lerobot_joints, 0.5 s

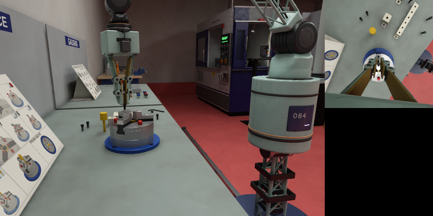R joints 82 41 101 0 38 77, 143 -778 162, 0 0 -100, -37 93 1, 11. Torso joints 219. Camera 977 -755 307, -96 15 -22, 15 99 -1
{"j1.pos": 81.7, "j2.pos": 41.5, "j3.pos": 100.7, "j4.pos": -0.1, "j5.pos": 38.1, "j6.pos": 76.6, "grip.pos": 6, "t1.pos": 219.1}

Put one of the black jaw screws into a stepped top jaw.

{"j1.pos": 81.7, "j2.pos": 42.1, "j3.pos": 100.9, "j4.pos": -0.1, "j5.pos": 37.3, "j6.pos": 76.7, "grip.pos": 0, "t1.pos": 219.1}
